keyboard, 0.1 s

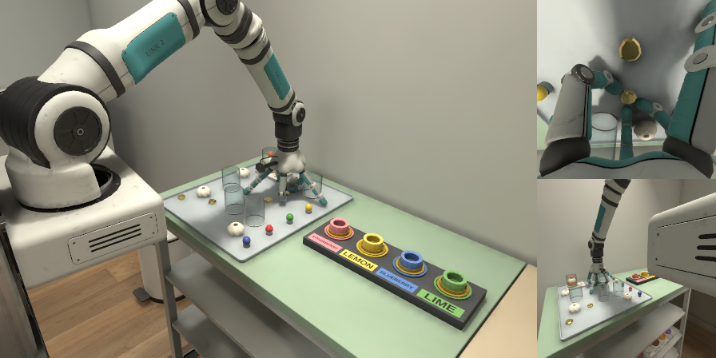R 56 578 1036, 0 100 0, 26 0 97, 31, tips 0 -24 132, 113 -36 129, 13 19 132, -13 19 132, -113 -37 129. Base. Camera 581, 0 45 89, 100 0 0

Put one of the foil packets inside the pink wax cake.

> x3 thumb 0 3 -1 middle -1 -3 0 ring 2 -3 0
